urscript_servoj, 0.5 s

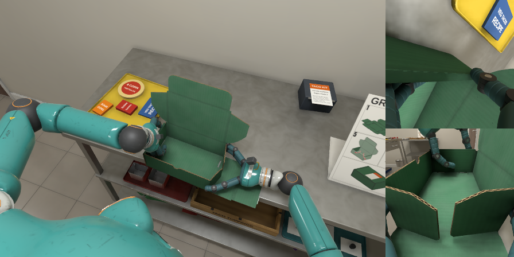R joints 34 45 -34 85 135 -60 -3, 447 -86 902, 1 99 -15, 100 0 4, 126, tips 0 -86 138, 12 85 140, -12 83 141. L joints 71 51 -70 125 35 -90 -70, 477 127 923, 63 5 -77, 71 35 61, 58, tips 0 36 145, 12 -38 146, -12 -39 147. Torso joints 483. Base. Camera 25 -158 1633, 58 21 -79, 34 -94 0
servoj([0.6000, 0.7910, -0.6007, 1.4775, 2.3562, -1.0482, -0.0537]) # right
rq_move(0) # right
set_thumb([0.000, -0.086, 0.138]) # right
set_index([0.012, 0.085, 0.140]) # right
set_middle([-0.012, 0.083, 0.141]) # right
servoj([1.2406, 0.8882, -1.2291, 2.1843, 0.6180, -1.5778, -1.2273]) # left
rq_move(138) # left
set_thumb([0.000, 0.036, 0.145]) # left
set_index([0.012, -0.038, 0.146]) # left
set_middle([-0.012, -0.039, 0.147]) # left
set_torso([0.483])
set_base([0.000, 0.000, 0.0000])

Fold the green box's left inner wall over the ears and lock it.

servoj([0.6012, 0.7910, -0.6040, 1.4786, 2.3489, -1.0450, -0.0551]) # right
rq_move(1) # right
set_thumb([0.000, -0.085, 0.139]) # right
set_index([0.012, 0.083, 0.141]) # right
servoj([1.2351, 0.8909, -1.2338, 2.1788, 0.6239, -1.5649, -1.2388]) # left
rq_move(134) # left
set_thumb([0.000, 0.038, 0.145]) # left
set_index([0.012, -0.040, 0.147]) # left
set_base([0.000, 0.000, -0.0002])
